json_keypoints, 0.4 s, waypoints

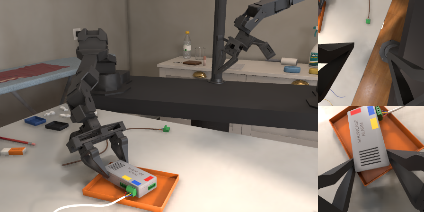R 666 -146 819, 30 59 -75, 91 -42 3, 56. L 311 54 993, 16 -46 -87, -98 4 -20, 66. Camera 1199 126 1172, -91 -28 -32, -29 96 -1
{"right": {"points": [629.7, -216.9, 909.1, 631.3, -129.8, 818.2, 700.2, -161.5, 820.7]}, "left": {"points": [292.1, 109.9, 1097.6, 269.4, 56.2, 984.2, 353.5, 52.6, 1001.7]}}

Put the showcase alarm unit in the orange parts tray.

{"right": {"points": [630.3, -216.5, 909.1, 633.8, -130.3, 818.3, 698.8, -160.2, 820.6]}, "left": {"points": [292.2, 109.9, 1097.5, 269.7, 56.1, 984.2, 353.5, 52.5, 1001.7]}}
